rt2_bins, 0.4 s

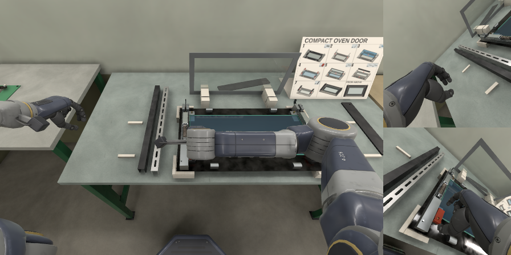R 439 -5 919, 0 0 -100, 100 -1 0, 38, tips 15 11 124, 15 83 125, 7 44 66, -10 41 58, -22 41 52. L 469 373 1030, 17 -5 -98, -95 25 -18, 17, tips 15 -31 125, 23 -63 125, 6 -63 126, -10 -40 66, -21 -40 59. Base. Head 0 51. Camera 109 2 1455, 62 0 -78, 0 -100 0

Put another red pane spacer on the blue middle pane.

0 140 70 143 133 123 93 139 128 128 128 128 128 128 128 128 131 128 128 132 128 127 131 128 128 128 128 128 128 210 128 128 128 128 128 128 128 128 128 128 128 128 128 128 128 128 128 128 128 128
